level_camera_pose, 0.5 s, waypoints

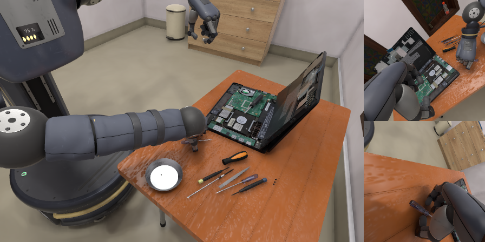R 60 506 444, 26 97 1, -5 0 100, 13, tips 17 27 105, 17 67 106, 6 44 71, -10 41 62, -21 40 56. L 69 249 653, 0 100 0, -72 0 69, 16, tips 17 -25 106, 17 -69 108, 6 -43 74, -10 -40 66, -21 -39 60. Camera 1003, 2 68 74, 100 -3 0
R515626361526597501495500600013t500500500i500500500m500500500r500500500l500500500 L517562413500600500428500569016t500500500i500500500m500500500r500500500l500500500

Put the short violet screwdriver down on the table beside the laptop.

R513616362526597501495500600016t500498501i500501502m500500504r500500503l500499503 Li501500499r500499499
